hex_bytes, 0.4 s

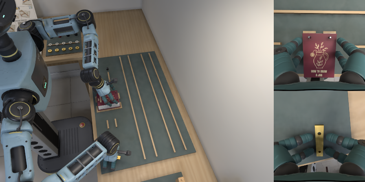R -78 910 236, 1 100 0, -13 0 -99, 24, tips 19 -20 109, 19 20 109, -19 20 109, -19 -20 109. L -103 841 552, 38 92 9, 23 0 -97, 78, tips 19 47 131, 19 -47 131, -19 -48 131, -19 48 131. Base. Camera 1711, 4 82 58, 100 -5 0

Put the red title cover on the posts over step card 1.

8048017E2800800800EE08008397FA8007C87FA8007CA7FB8008377FB8008008008008008000238008408008007A68008007037F48009037F4800800800
